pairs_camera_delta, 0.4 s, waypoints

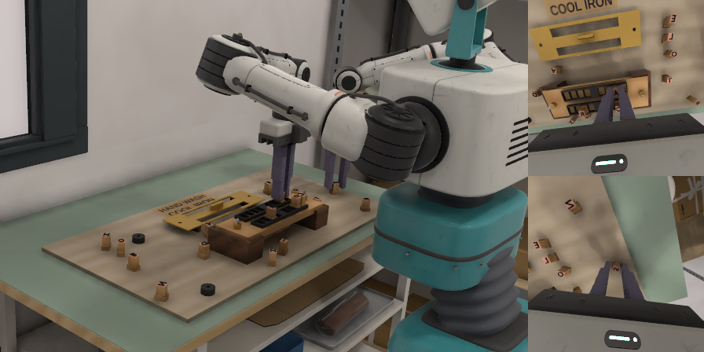R 177 17 1774, -8 94 32, 92 -5 38, 27. L 35 35 1533, -8 94 33, 60 -22 77, 12. Base. Camera 615, 8 -94 -32

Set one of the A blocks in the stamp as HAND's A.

R: position x=+0 y=+3 z=+1 rotation rx=+0.1 ry=-0.5 rz=-0.1 | L: position x=+0 y=+1 z=+0 rotation rx=-0.1 ry=+0.1 rz=+0.0 grip=-5 | base forward=+0 left=+0 turn_left=+0.0
